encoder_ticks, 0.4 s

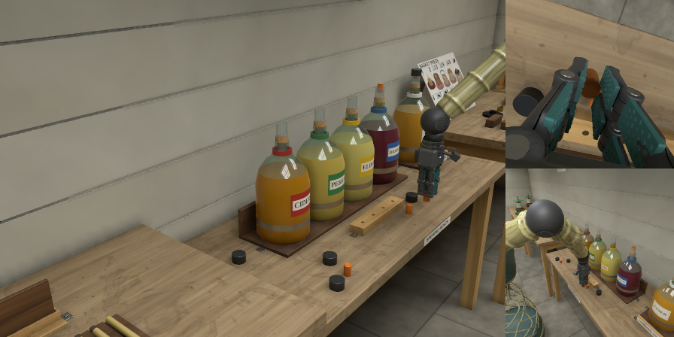R joints 135 47 19 123 -79 -47 48, 598 -331 91, 1 0 -100, -8 100 0, 17. Torso joints 563. Base. Camera -131 1107 770, 69 -63 -36, -68 -73 -3
3585,2580,2265,3444,1146,1516,2595,17,563,0,0,2048

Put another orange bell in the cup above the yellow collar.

3655,2581,2318,3403,1264,1413,2517,13,562,0,0,2048
